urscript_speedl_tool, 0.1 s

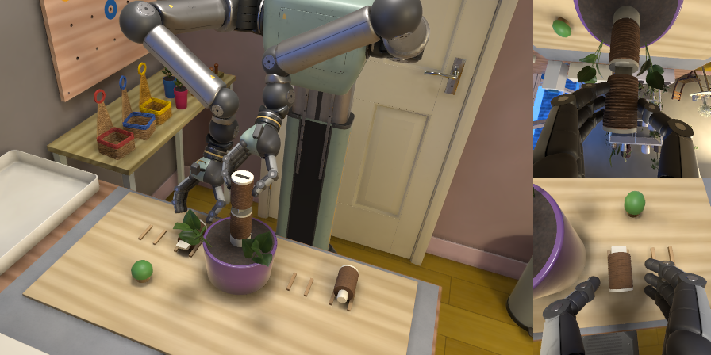R -135 808 940, -27 82 -51, -92 -7 38, 65, tips 0 -42 145, 23 41 146, 0 41 147, -23 41 147. L -10 628 826, -30 59 -75, 93 0 -37, 41, tips 0 29 144, 23 -25 146, 0 -30 146, -23 -28 146. Base. Camera 901, 4 59 81, 100 -6 0

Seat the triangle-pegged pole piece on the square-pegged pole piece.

speedl(in_tool([0.000, 0.000, 0.000, 0.00, 0.00, 0.00]), a=5) # right
rq_move(124) # right
set_thumb([0.000, 0.000, 0.000]) # right
set_index([0.000, 0.000, 0.000]) # right
set_middle([0.000, 0.000, 0.000]) # right
set_ring([0.000, 0.000, 0.000]) # right
speedl(in_tool([0.019, 0.002, 0.012, 0.00, 0.00, 0.00]), a=5) # left
rq_move(202) # left
set_thumb([0.000, 0.000, 0.000]) # left
set_index([0.000, 0.000, 0.000]) # left
set_middle([0.000, 0.000, 0.000]) # left
set_ring([0.000, 0.000, 0.000]) # left
set_base([0.000, 0.000, 0.00])
